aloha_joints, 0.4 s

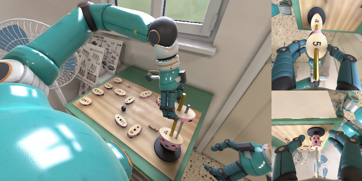R joints 72 81 -56 113 -67 62 30, 428 -180 123, -10 55 -83, -98 -19 0, 64, tips 0 -41 145, 12 40 147, -12 40 147. L joints 124 56 -78 118 -76 67 100, 406 -18 266, 7 -33 -94, 99 16 2, 52, tips 0 35 145, 12 -34 147, -12 -36 147. Torso joints 411. Base. Camera 118 -119 564, 55 55 -63, 71 -71 -1
[2.168, 0.971, -1.367, 2.068, -1.331, 1.163, 1.740, 0.42, 0.000, 0.035, 0.145, 0.012, -0.034, 0.147, -0.012, -0.036, 0.147, 1.260, 1.414, -0.975, 1.977, -1.162, 1.082, 0.519, 0.51, 0.000, -0.041, 0.145, 0.012, 0.040, 0.147, -0.012, 0.040, 0.147, 0.411, 0.000, 0.000, 0.000]

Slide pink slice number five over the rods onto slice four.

[2.013, 0.989, -1.462, 2.164, -1.579, 0.962, 1.803, 0.27, 0.000, 0.025, 0.143, 0.012, -0.026, 0.146, -0.012, -0.028, 0.146, 1.261, 1.414, -0.975, 1.977, -1.162, 1.083, 0.520, 0.51, 0.000, -0.041, 0.145, 0.012, 0.040, 0.147, -0.012, 0.040, 0.147, 0.411, 0.000, 0.000, 0.000]
